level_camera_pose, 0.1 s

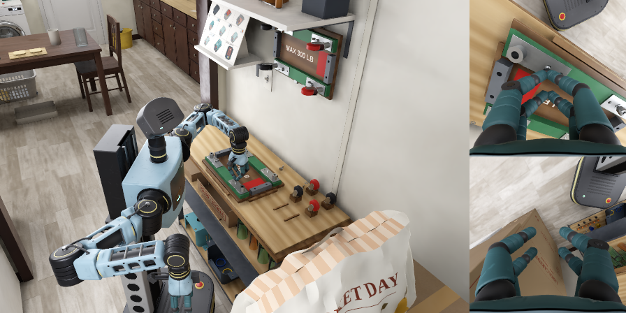R -145 967 650, 1 100 0, -5 0 100, 33, tips 19 -25 131, 19 25 131, -19 25 131, -19 -25 131. L 23 1038 1358, 0 100 0, -87 0 50, 0, tips 19 5 131, 19 -8 132, -19 -6 131, -19 6 130. Base. Camera 1129, 0 57 82, 100 -1 0
R464742413501600500495500600033t500500500i500500500m500500500r500500500 L506759590500600500413500550000t500500500i500500500m500500500r500500500 B500500500

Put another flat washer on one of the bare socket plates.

Rt500499500 L505761590t500493497i500511495m500507497r500493497
